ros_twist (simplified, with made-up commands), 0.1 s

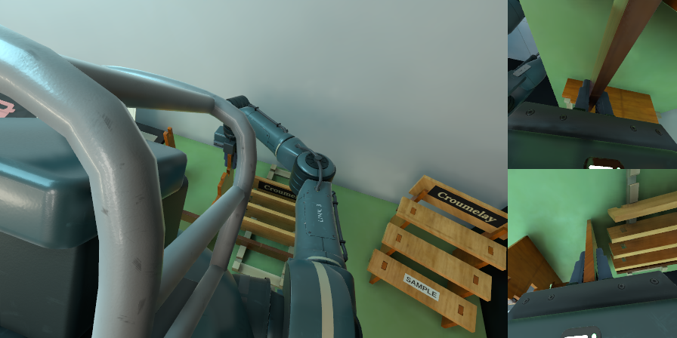R 547 -22 165, -14 2 -99, -18 -98 0, 16. L 378 110 80, -8 -45 -89, 98 -18 0, 11. Base. Camera -22 -118 859, 63 2 -78, 15 -98 9

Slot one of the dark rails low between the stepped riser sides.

right_twist: {linear: {x: 0.000, y: 0.000, z: 0.000}, angular: {x: 0.00, y: 0.00, z: 0.00}}
right_gripper: {position: 0.011}
left_twist: {linear: {x: 0.000, y: 0.000, z: -0.052}, angular: {x: 0.00, y: 0.00, z: 0.00}}
left_gripper: {position: 0.000}
cmd_vel: {linear: {x: 0.000, y: 0.000}, angular: {z: 0.00}}
